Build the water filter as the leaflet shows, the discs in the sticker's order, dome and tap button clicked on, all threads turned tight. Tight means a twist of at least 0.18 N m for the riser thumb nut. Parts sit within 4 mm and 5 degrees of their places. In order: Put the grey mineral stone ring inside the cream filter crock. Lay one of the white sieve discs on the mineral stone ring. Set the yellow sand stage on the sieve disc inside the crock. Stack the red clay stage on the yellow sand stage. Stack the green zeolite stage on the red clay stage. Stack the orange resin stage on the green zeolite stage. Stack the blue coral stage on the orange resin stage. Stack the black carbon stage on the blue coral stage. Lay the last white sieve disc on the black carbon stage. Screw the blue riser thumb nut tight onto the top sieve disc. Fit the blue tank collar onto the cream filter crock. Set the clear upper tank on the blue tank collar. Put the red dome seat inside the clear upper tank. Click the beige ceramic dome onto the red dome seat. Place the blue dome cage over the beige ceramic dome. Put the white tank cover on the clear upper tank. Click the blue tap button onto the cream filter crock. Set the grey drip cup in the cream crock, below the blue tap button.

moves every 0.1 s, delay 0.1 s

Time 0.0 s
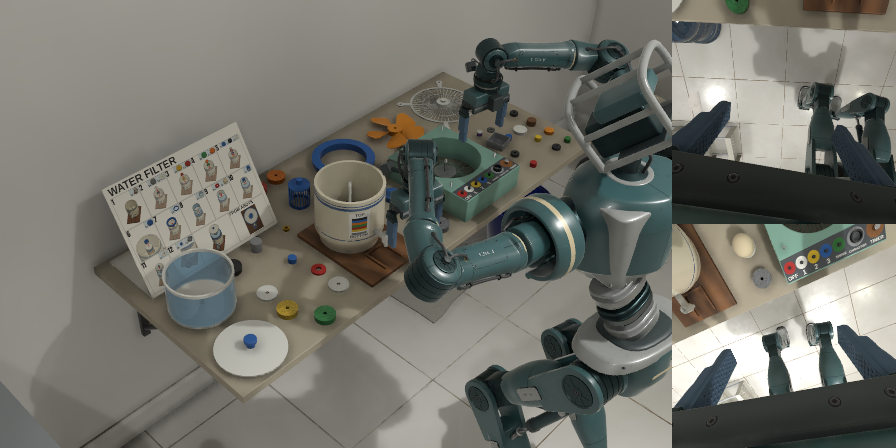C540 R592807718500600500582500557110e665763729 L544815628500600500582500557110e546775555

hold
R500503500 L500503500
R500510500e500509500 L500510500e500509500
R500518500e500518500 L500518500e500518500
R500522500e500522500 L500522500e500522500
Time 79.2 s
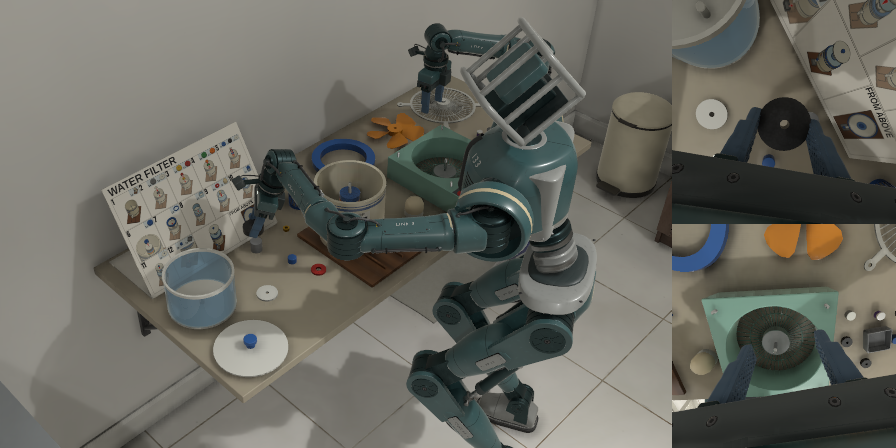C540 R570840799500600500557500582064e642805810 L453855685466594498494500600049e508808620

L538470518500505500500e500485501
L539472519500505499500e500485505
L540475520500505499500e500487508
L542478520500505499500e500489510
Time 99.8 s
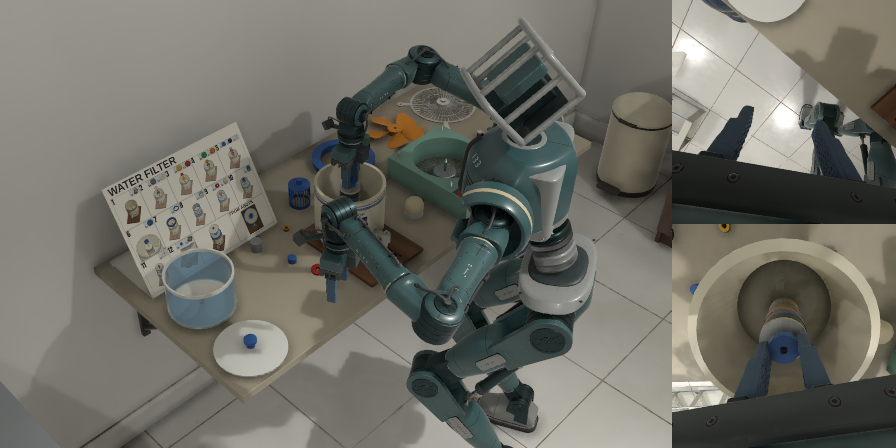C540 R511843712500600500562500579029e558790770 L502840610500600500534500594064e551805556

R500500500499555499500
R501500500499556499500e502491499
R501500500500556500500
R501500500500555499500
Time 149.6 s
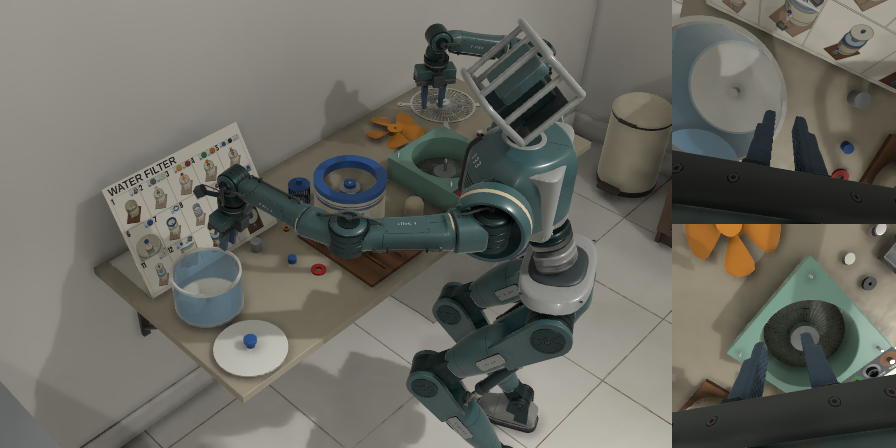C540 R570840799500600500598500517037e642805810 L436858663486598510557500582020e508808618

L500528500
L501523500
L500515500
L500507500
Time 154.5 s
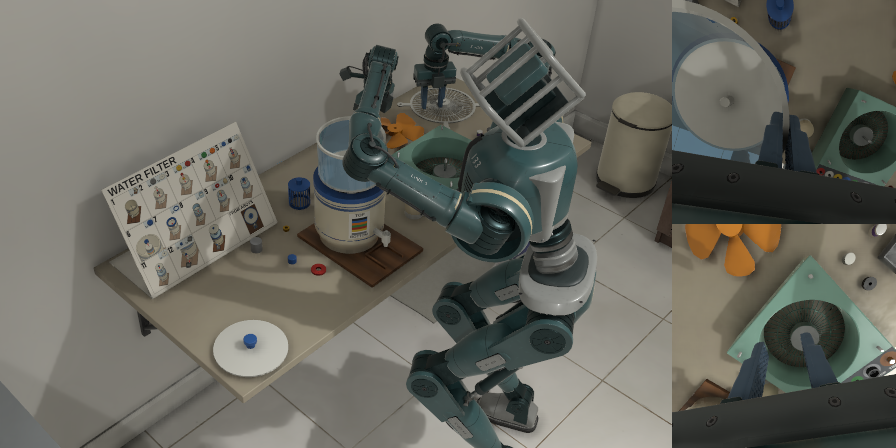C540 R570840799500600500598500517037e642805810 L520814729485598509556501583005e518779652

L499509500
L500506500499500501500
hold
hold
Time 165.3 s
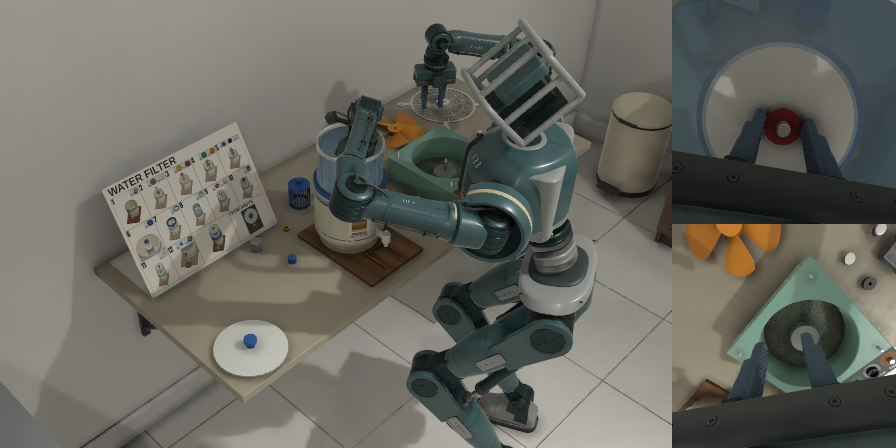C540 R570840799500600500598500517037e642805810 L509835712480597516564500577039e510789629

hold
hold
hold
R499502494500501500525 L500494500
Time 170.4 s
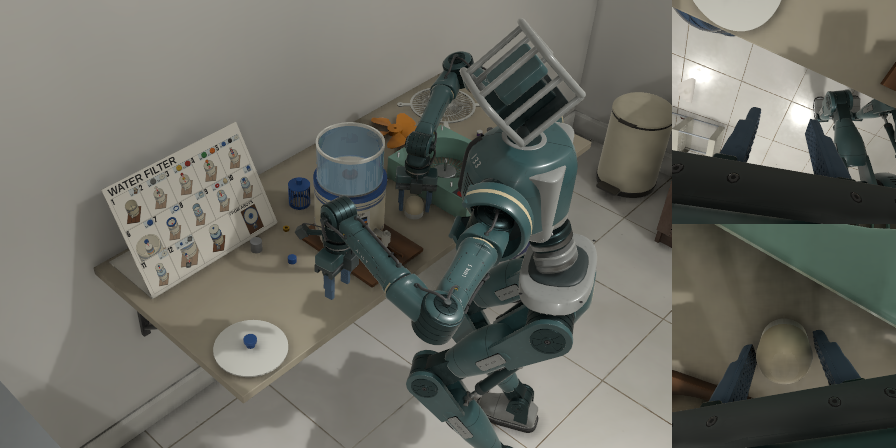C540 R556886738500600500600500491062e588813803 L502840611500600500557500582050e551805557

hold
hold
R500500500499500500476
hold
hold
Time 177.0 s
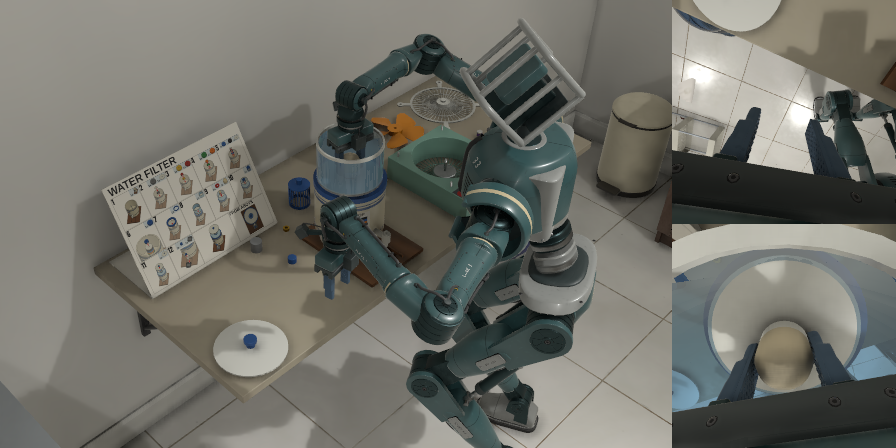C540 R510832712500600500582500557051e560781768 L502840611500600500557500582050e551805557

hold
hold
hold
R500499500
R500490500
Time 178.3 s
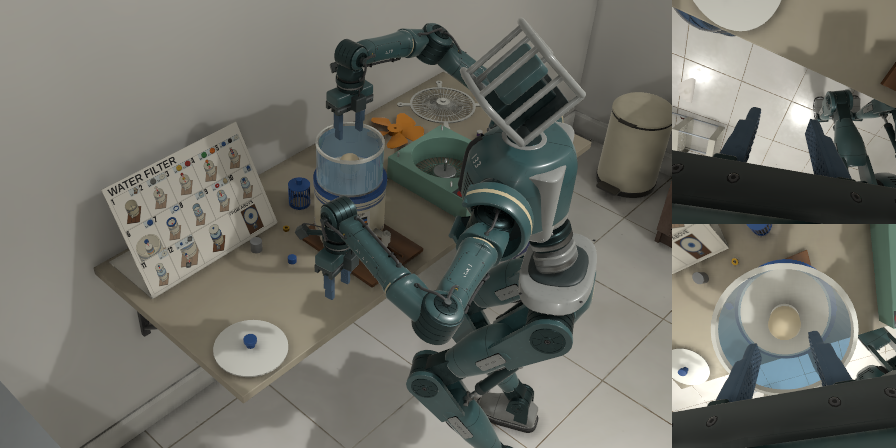C540 R508802717498600500576501565043e563770764 L502840610500600500557500582050e551805556

R474501543502483503500
R472514543502483504500
R473524539501482504500
R474531535501482503500
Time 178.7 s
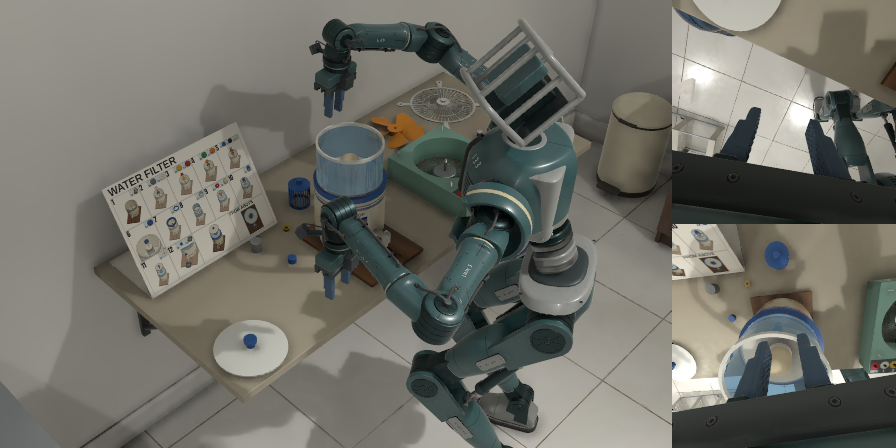C540 R497804735493600501556503583029e563774769 L502840610500600500557500582050e551805556

R475535530502482503500
R477540525502482504500
R479543521502482504500
R481546516502482504500
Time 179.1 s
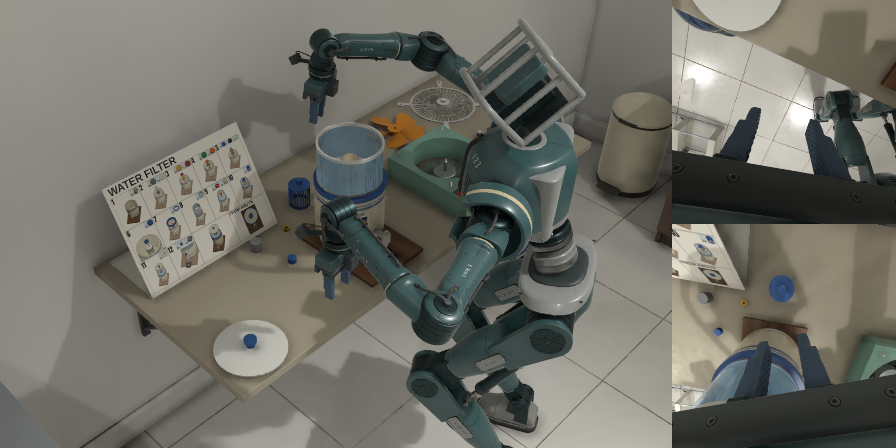C540 R486820748488599501532503595029e561785773 L502840611500600500557500582050e551805556

R482548512501483504500
R484550506501483504500
R486550502501483503500
R489548496501483503500
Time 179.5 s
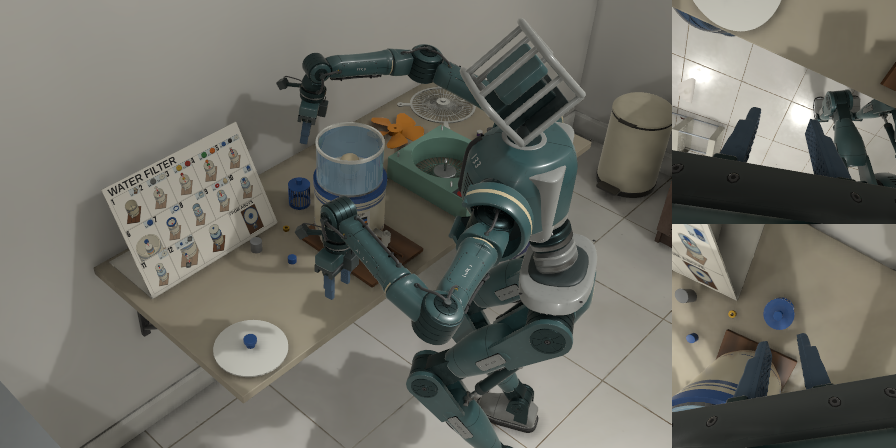C540 R479842752483599499506502600029e559796775 L502840611500600500557500582050e551805556

R492544492501484503500
R495534491501488503500
R497523493501492502500
R499511496
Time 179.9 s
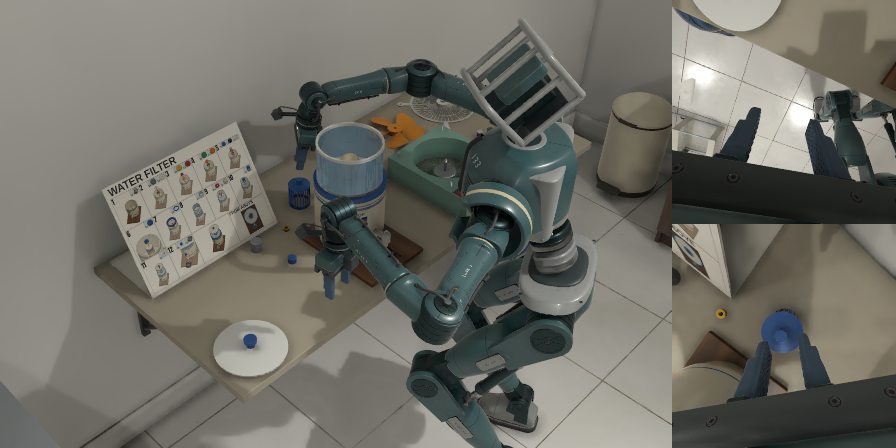C540 R475859749480598496484500599029e558804775 L502840611500600500557500582050e551805556

hold
hold
hold
R501507500
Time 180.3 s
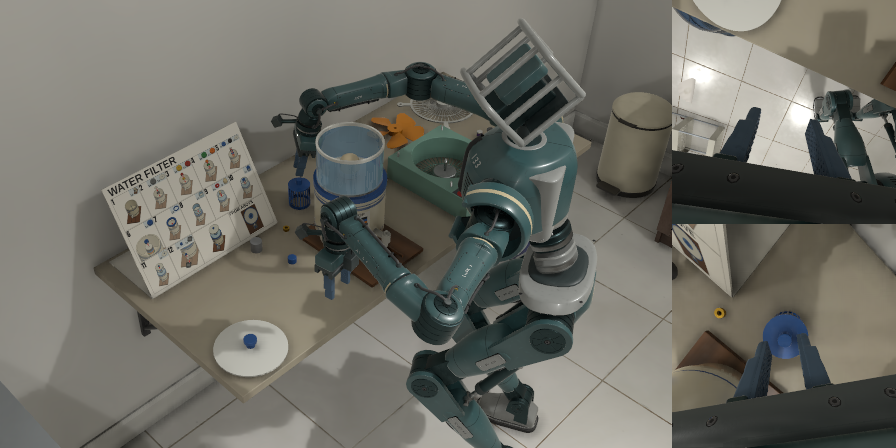C540 R475861749480598497483500598029e558805775 L502840611500600500557500582050e551805557

R501515500
R501518500
R500517500
R500514500
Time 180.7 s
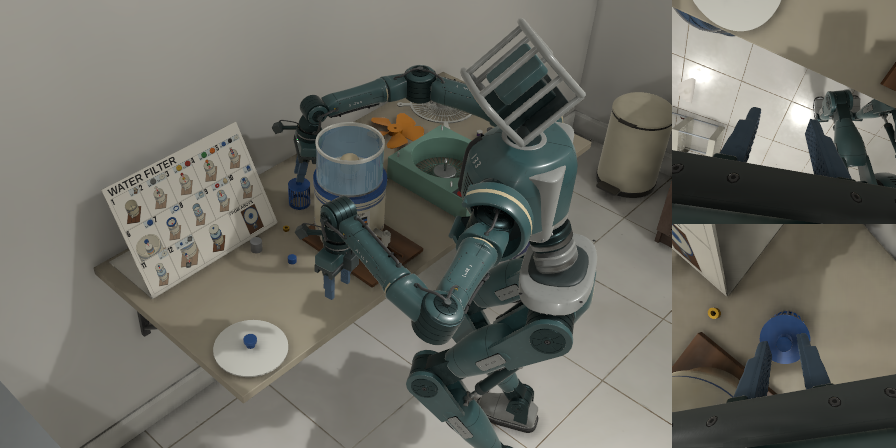C540 R476866749480598496483500599029e558807775 L502840611500600500557500582050e551805557

R500511500
R500505500
hold
R500500500500500500495
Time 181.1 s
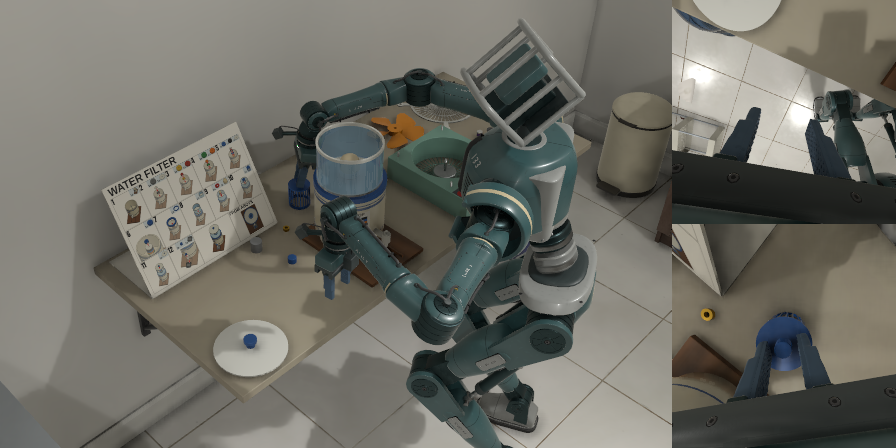C540 R476870749480598496483500599029e558809775 L502840611500600500557500582050e551805557

hold
R500500500500500500495
hold
R500500500500500500495
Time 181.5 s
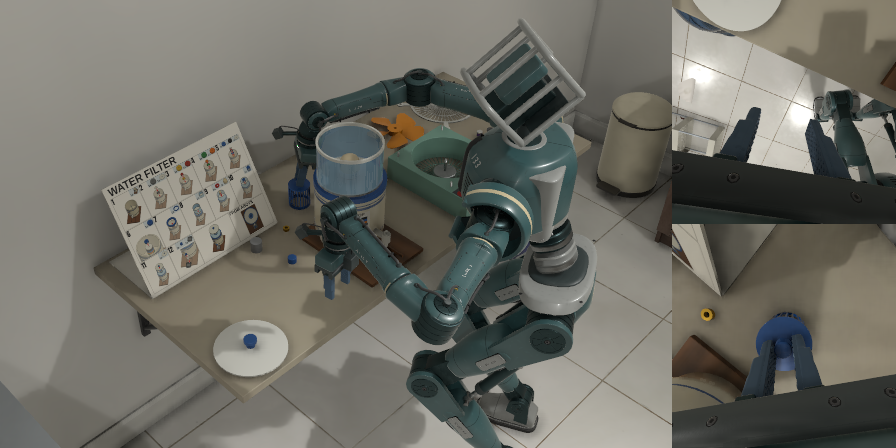C540 R476870749480598497483500599019e558810775 L502840611500600500557500582050e551805557

hold
R500500500500500500495
hold
R500500500500500500495
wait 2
R500488500
R501474500
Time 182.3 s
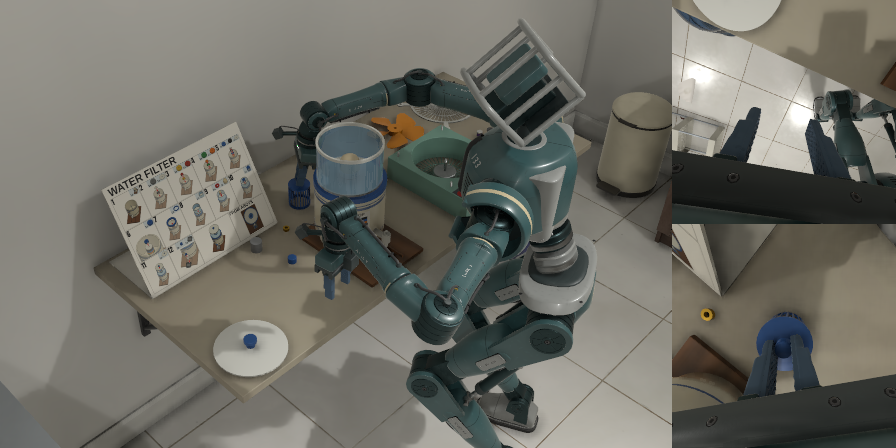C540 R476870749480598497483500599016e558809775 L502840611500600500557500582050e551805556

R503460500e504477504
R505451500e505473504
R507446499e506471503
R508446499
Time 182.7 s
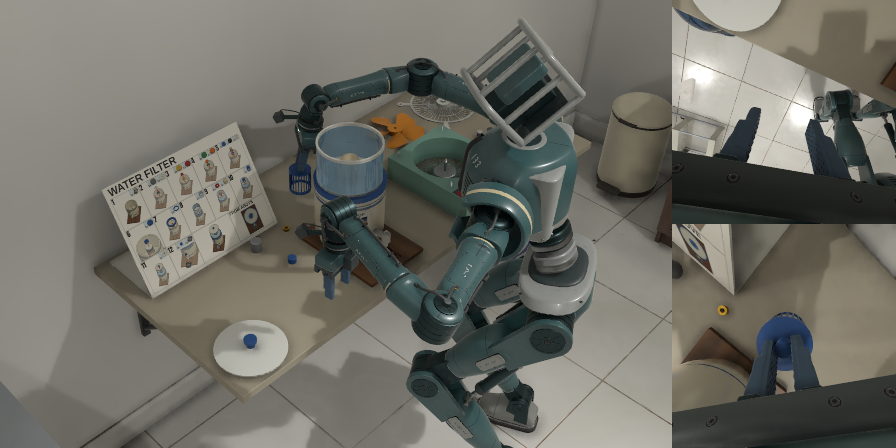C540 R477854749479598497483500599016e559801776 L502840611500600500557500582050e551805557

R508446498
R509446497
R510446496
R511447496
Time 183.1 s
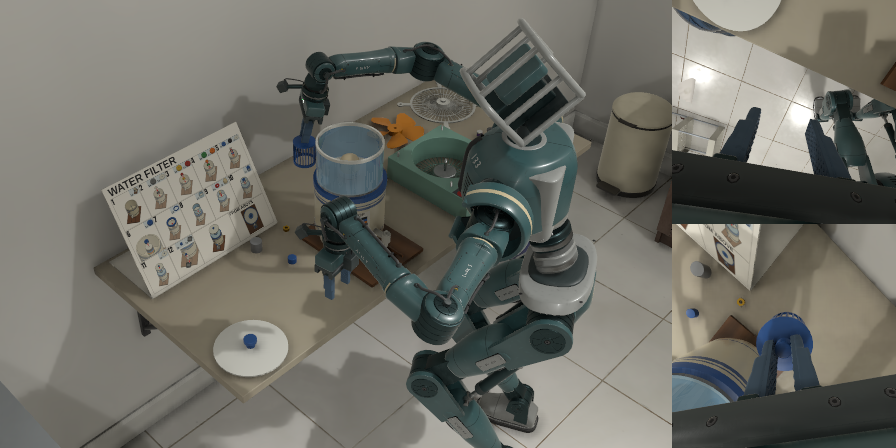C540 R481831748479598496483500599016e561789776 L502840611500600500557500582050e551805557

R512447494
R513448493
R515449489
R518451486
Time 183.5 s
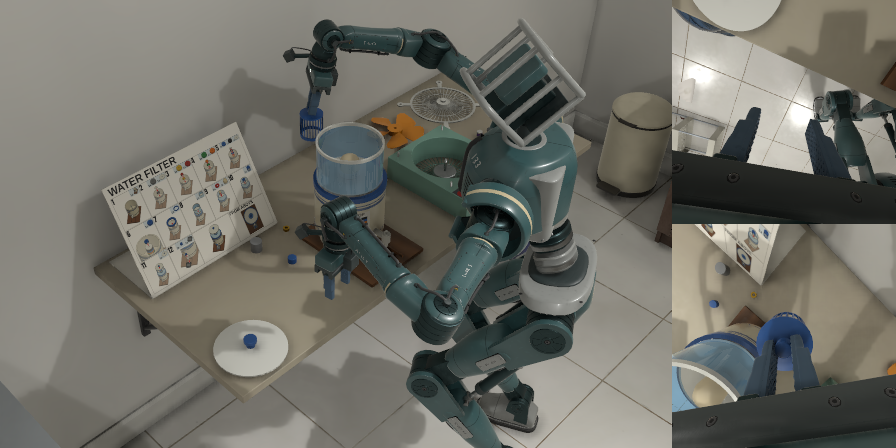C540 R487804745480598496483500599016e564776771 L502840611500600500557500582050e551805557

R522456479
R526464473
R528477465500499500500
R529490459
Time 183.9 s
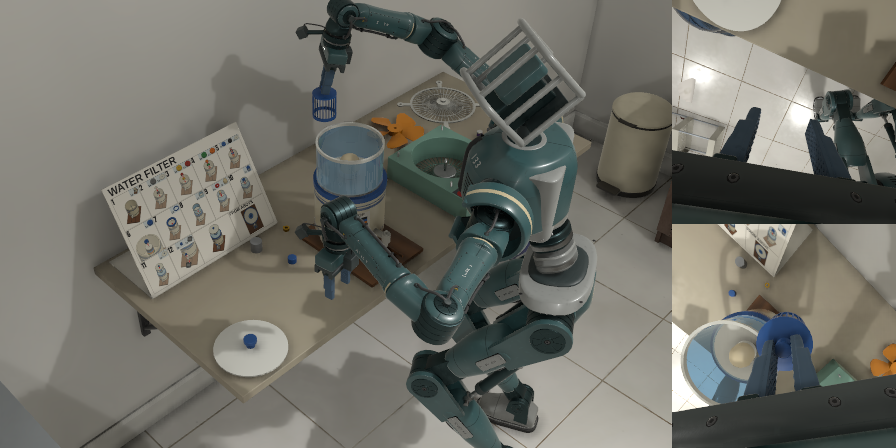C540 R497787734479598496483500599016e567767768 L502840610500600500557500582050e551805557

R528502457e504492497
R525508459e502494496
R518510468
R512507478
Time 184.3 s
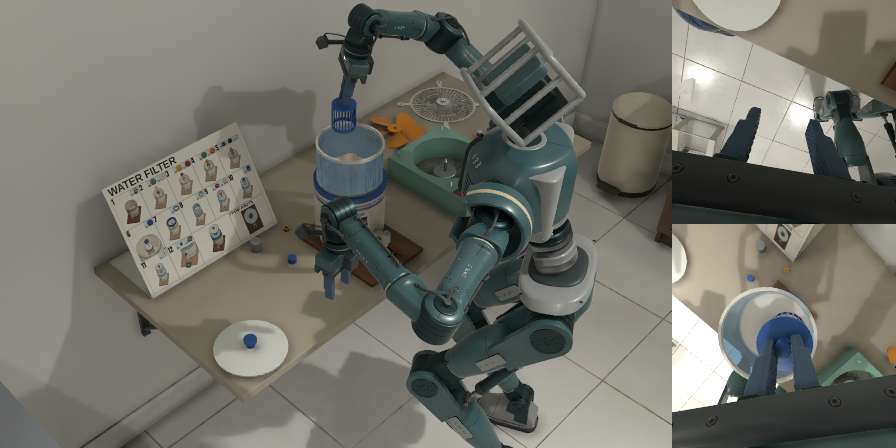C540 R508788716479598497482500598016e568765767 L503840610500600500557500582050e551806557

R506504489
hold
hold
R500500500
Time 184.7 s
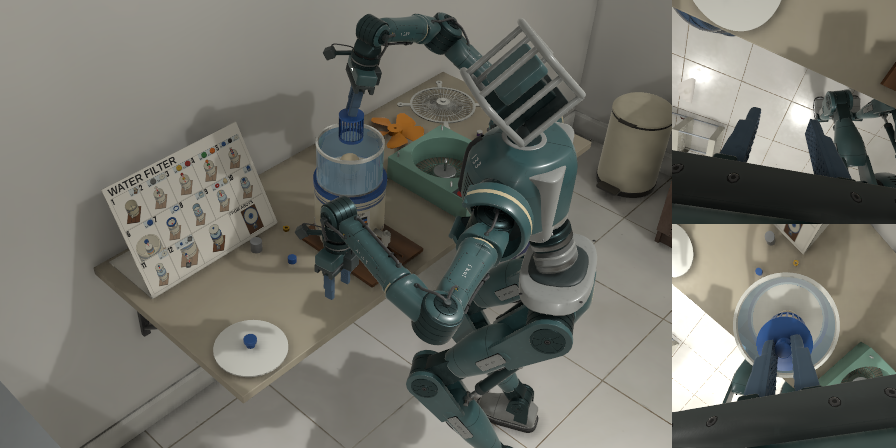C540 R510789712479598496482500598016e568765766 L502840611500600500557500582050e551806557

R500501500
R499509499
R498519499
R499529499
R500535500
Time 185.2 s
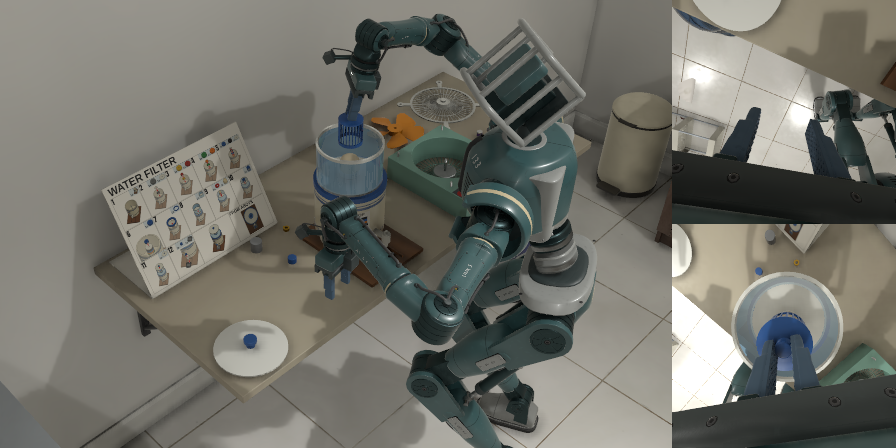C540 R510793712479598496482500598016e567766767 L502840611500600500557500582050e551806557

R500535500
R500531500
R500527500
R500524501e499508506
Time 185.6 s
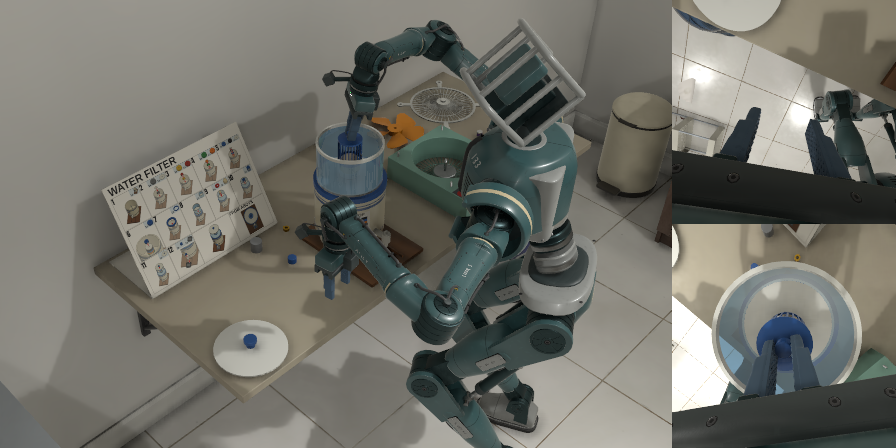C540 R510808712479598496482500598016e565773772 L502840611500600500557500582050e551806557

R500518501e500504504
R500513500
R500507499
hold
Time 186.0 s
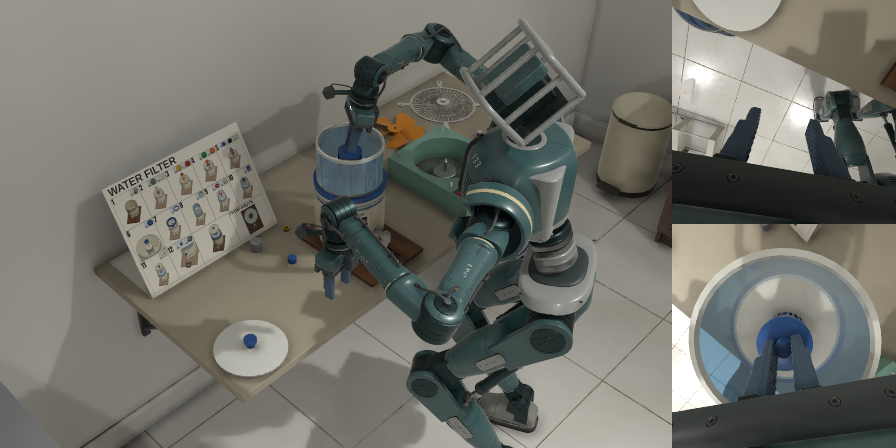C540 R510816712479598496482500598016e565776774 L502840611500600500557500582050e551805556

hold
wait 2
R501500500
hold
R501501501
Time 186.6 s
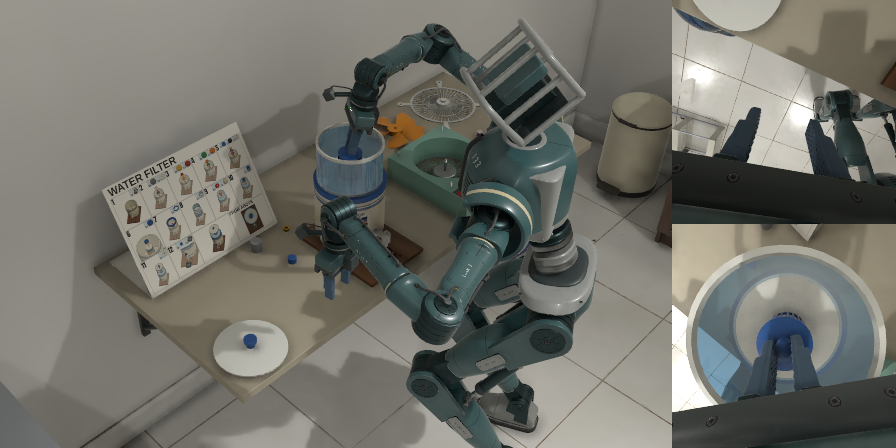C540 R510817712479598496482500598016e565776774 L502840611500600500557500582050e551805556

R500502501500500500513
hold
hold
hold
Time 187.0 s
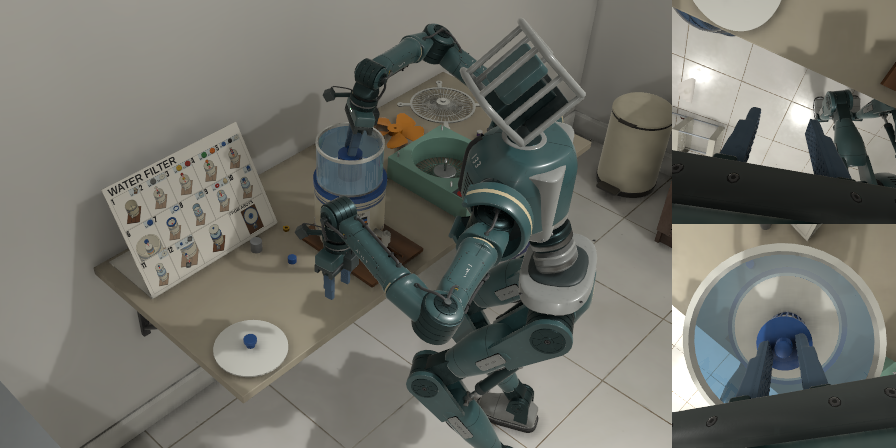C540 R510817712479598496482500598029e565776774 L502840611500600500557500582050e551805556

R501498500 L498501500500500500496
R501488500 L489506500500500501500
R500476500 L478513499501500502496
R502470502500501500500 L466521499502500503500
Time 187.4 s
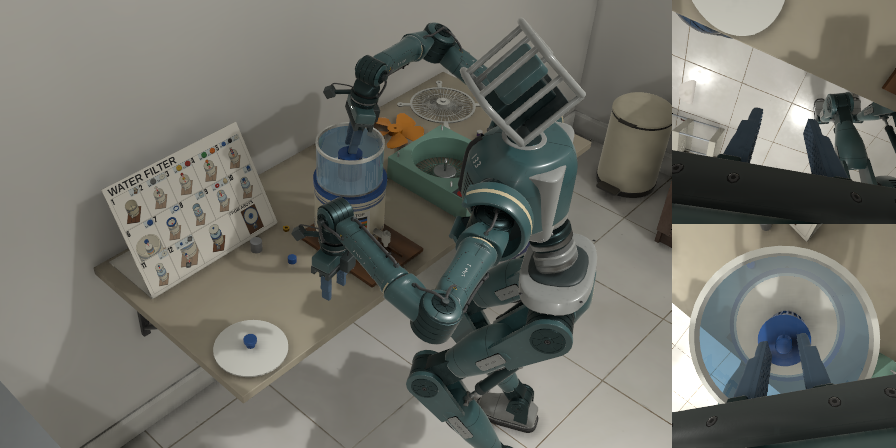C540 R510812712479598496482500598029e566774773 L498843610499600501557500582043e550805557

R506470507500501499500 L457526499503500503500
R515473521500502498500 L452529499503500504500
R524479534500503497500 L451529499502500505500
R530491542500504497500 L451529499502500505500e479500516
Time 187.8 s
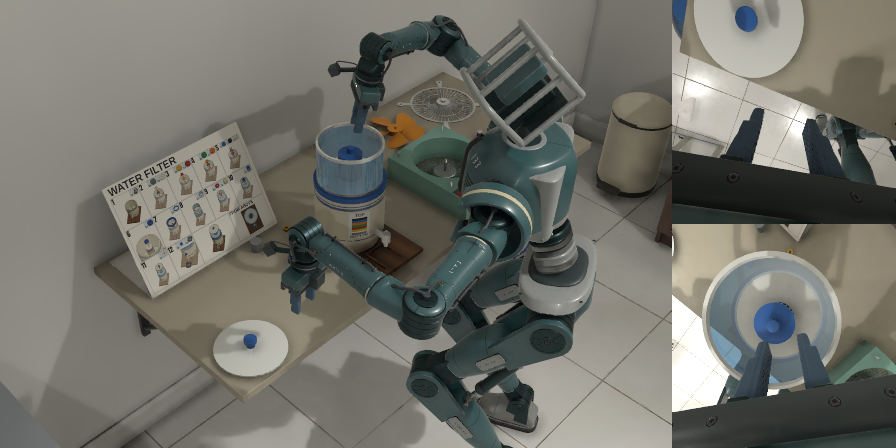C540 R517800720482598497485501599029e572771778 L478855610494600505557500582043e541806562

R531503545501504497500 L452529498503500505500
R531513545501504497500e533511536 L452528498503500505500
R530518544500503497500e535515534 L456527498502500504500
R529521543500503496500 L465521498502500504500
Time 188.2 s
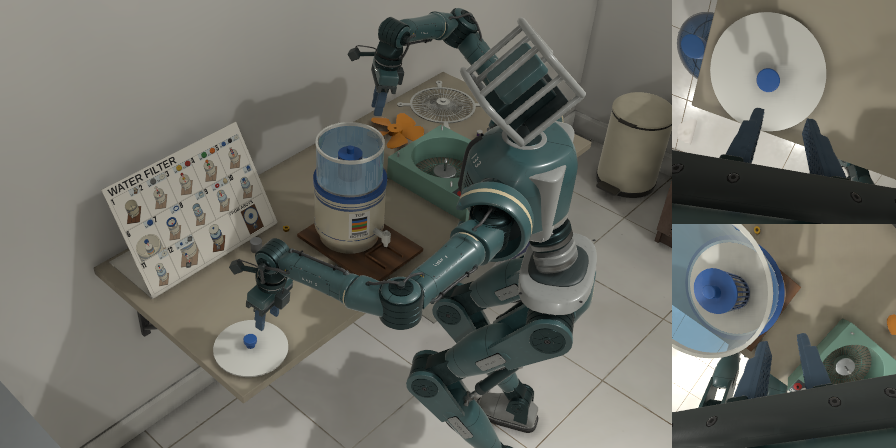C540 R529804737484599498490501600029e582773790 L460866609489599508557499582043e534807568

R529523543501504496500 L477514499
R528525542501504497500 L488507499
R528526542500503497500
R527526541500503496500e541523520 L499499500500500501500
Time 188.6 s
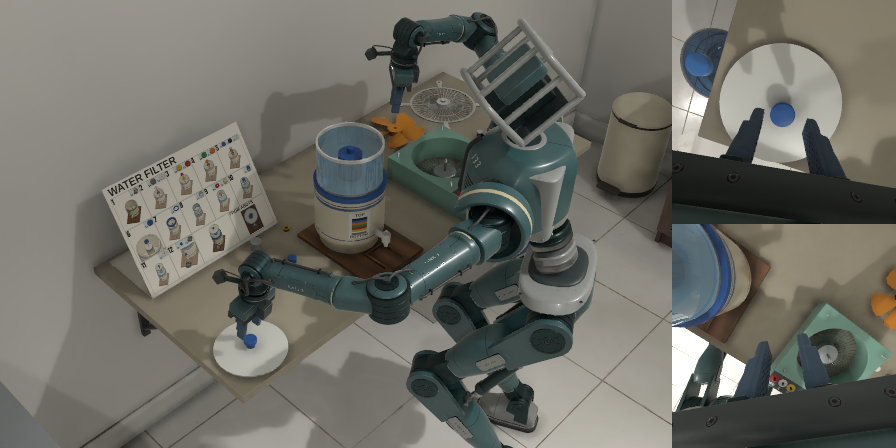C540 R541814756489599499496501600029e598783803 L452872609487599510557500582043e528810574

R527526541501504497500e542520515 L500499500
R527526541501504497500 L500500500
R527526541500504497500
R527526541500504497500
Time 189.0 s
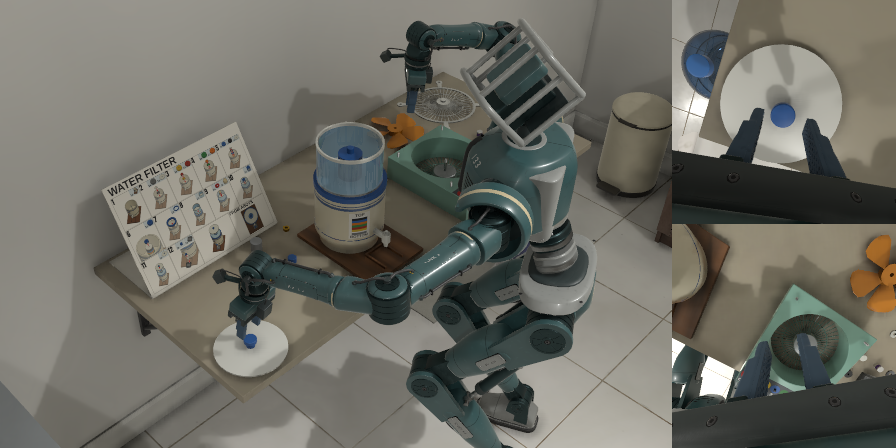C540 R553825774493600499501501600029e616793810 L451872609486598510557500582043e528810574

R527525541501503497500
R527524540501503497500
R525522537500503497500
R520516529500503497500
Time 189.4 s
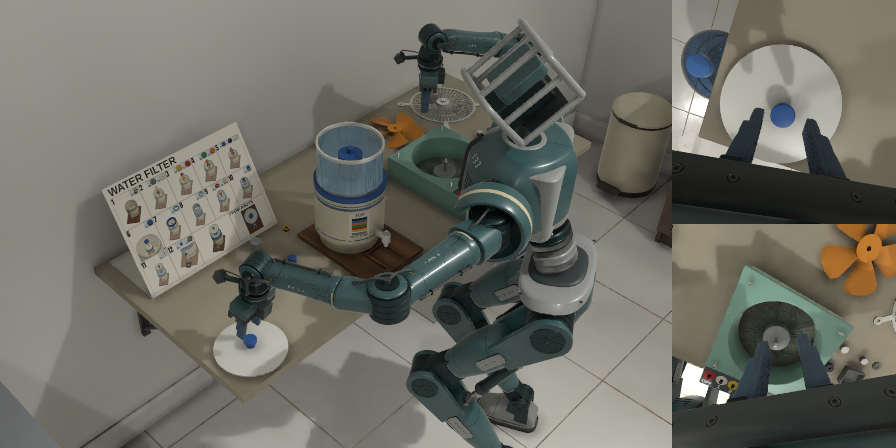C540 R565836792498600500506501600029e634802811 L451872609486598510557500582043e528810574

R513511520
R506505510501501499500
R502501503
hold
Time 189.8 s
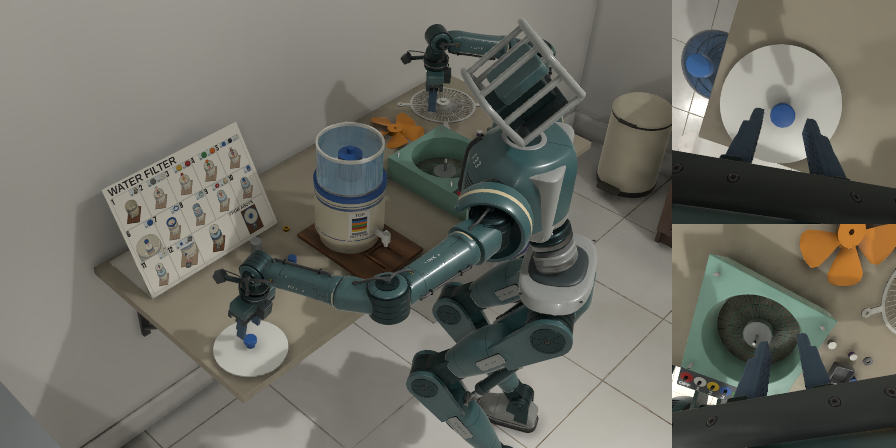C540 R570841799500600500509500600029e642805810 L452872609486598510557500582043e528810574

hold
L501509500
L502518499
L502522499
L500520500
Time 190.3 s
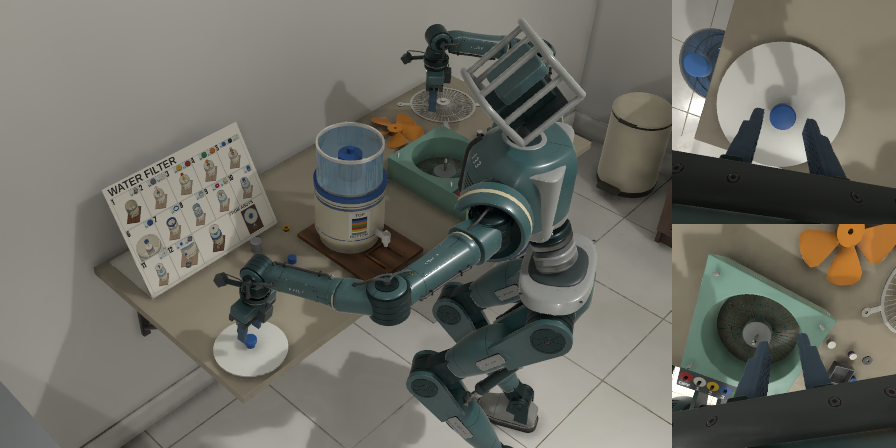C540 R570840799500600500509500600029e642805810 L452876608486599510557500582043e528811574

L500516500
L500512499
L500507500
hold
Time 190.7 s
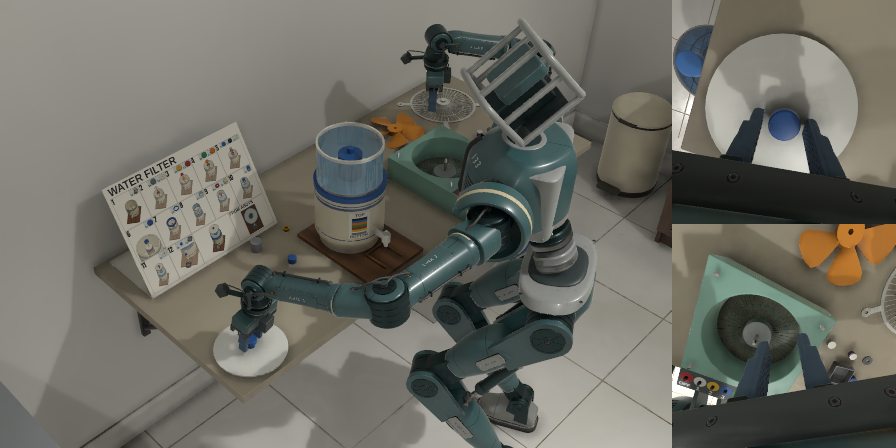C540 R570840799500600500509500600029e642805810 L452883608486598510557500582043e528813574

hold
L500499500500500500494
hold
L500500500500500500494
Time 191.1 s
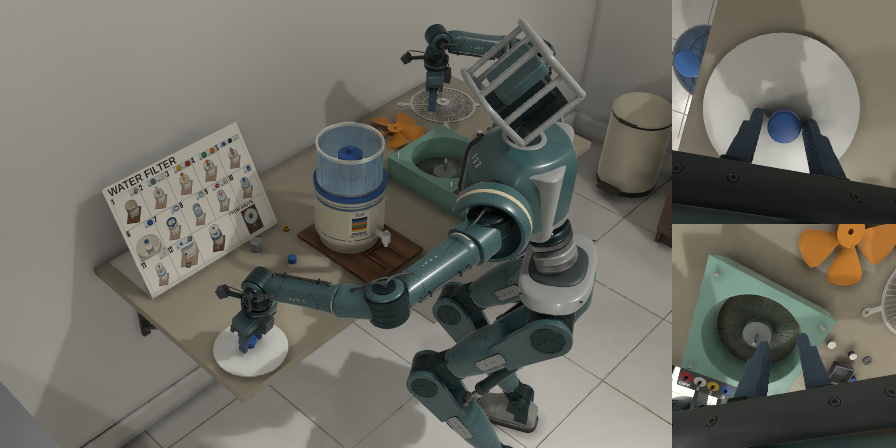C540 R570840799500600500509500600029e642805810 L452883608486598510557500582037e528813574

L500500500500500500494e500496500
L500500500500500500494
L500500500
L500500500500500500494
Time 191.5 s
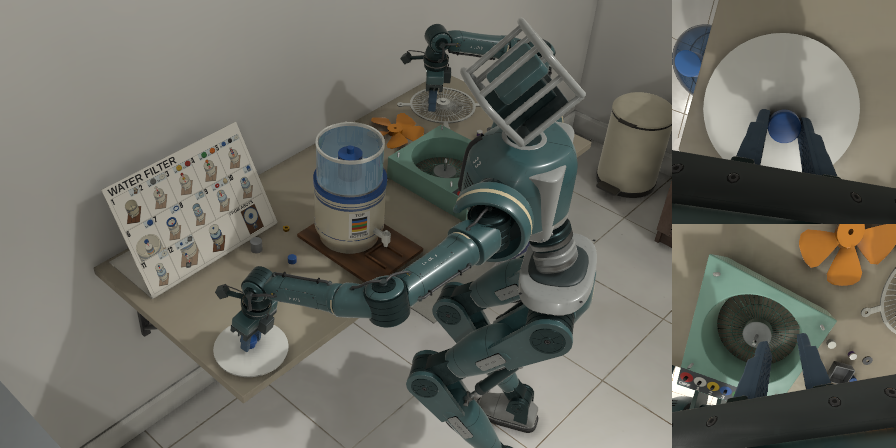C540 R570840799500600500509500600029e642805810 L452883608486599510557500582031e528812574

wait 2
L500488500
L501476502
L504463508
L507457515
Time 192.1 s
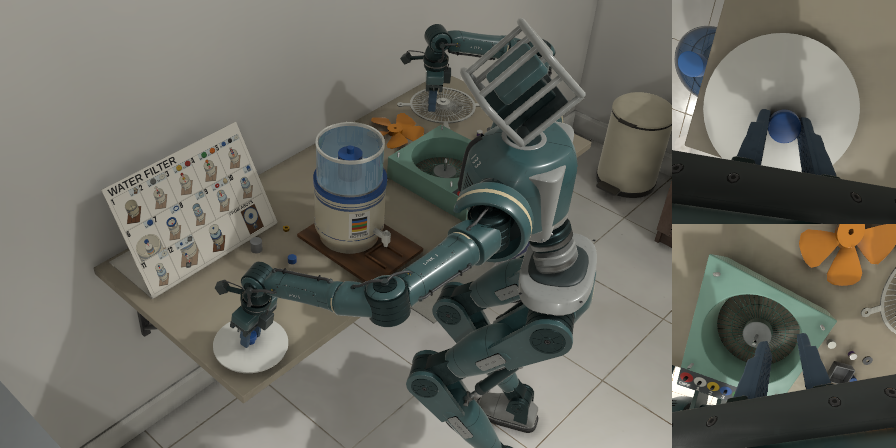C540 R570840799500600500509500600029e642805810 L452877609486599510557500582031e529810573

L510454522
L513456526
L515457528e498485503
L515458529
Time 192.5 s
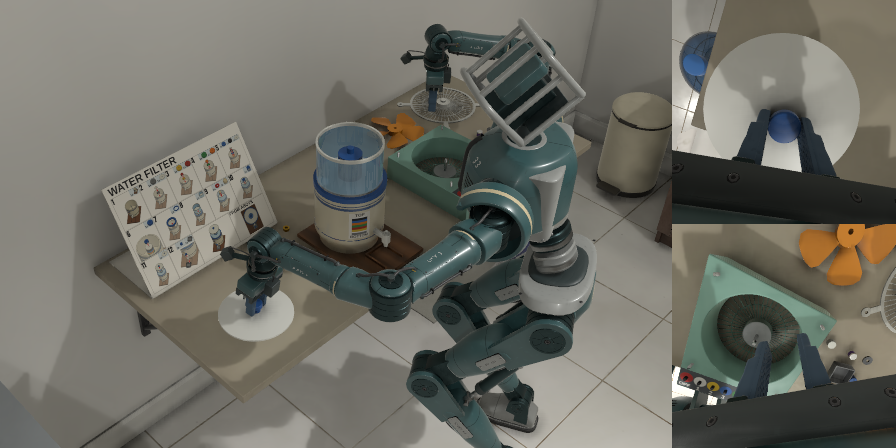C540 R570840799500600500509500600029e642805810 L456859617485598510557500582031e529806573

L516459529
L516460530
L516460530
L516460530
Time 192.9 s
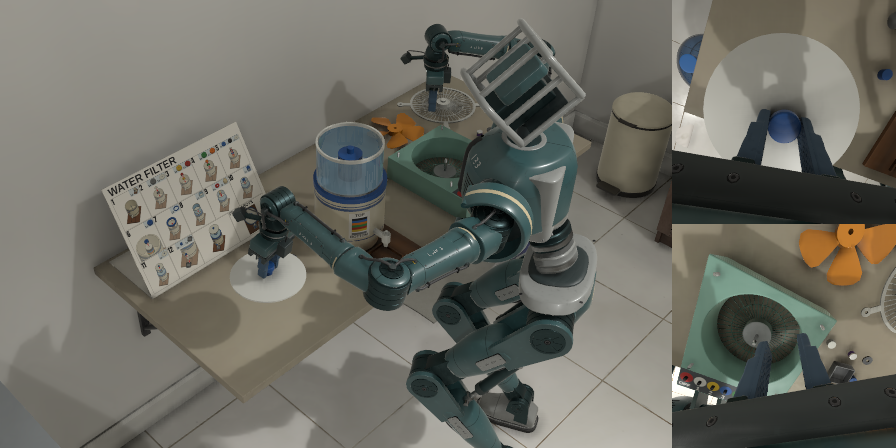C540 R570840799500600500509500600029e642805810 L463841630485598510557500582031e527800576

L517460531
L518461531e491480517
L519463532e492479518
L519464533e491479522
